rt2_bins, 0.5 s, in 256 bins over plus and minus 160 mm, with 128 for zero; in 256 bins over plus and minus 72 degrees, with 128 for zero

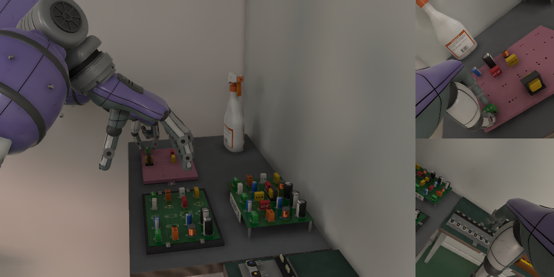R 459 -238 285, 0 0 -100, 100 0 0, 96, tips 15 -12 123, 21 106 124, 4 106 125, -13 107 122. L 459 426 37, 3 1 -100, -100 -3 -3, 8, tips 15 -30 125, 15 -63 126, 6 -44 75, -10 -40 66. Base. Camera 467 -822 546, 14 92 -37, 99 -15 -1

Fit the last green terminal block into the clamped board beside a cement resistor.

0 128 128 128 128 128 128 0 128 128 128 128 128 128 128 128 128 128 128 128 128 128 124 128 128 128 255 128 122 127 129 134 127 128 128 127 128 128 128 128 128 128
